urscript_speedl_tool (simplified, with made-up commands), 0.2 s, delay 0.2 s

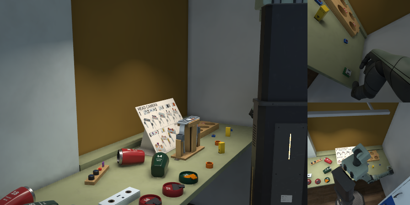R 752 459 2078, 25 92 31, -72 -3 70, 29, tips 21 20 136, 22 85 131, 8 52 90, -14 48 80. Base. Camera 1327, 0 16 99, 100 1 0

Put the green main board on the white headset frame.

speedl(in_tool([0.020, 0.031, 0.106, -0.17, -0.13, -0.31]), a=5)
rq_move(204)
set_thumb([0.005, -0.007, -0.022])
set_index([0.001, 0.010, 0.003])
set_middle([0.005, 0.000, 0.001])
set_ring([0.005, 0.000, 0.001])
set_base([0.000, 0.000, 0.00])
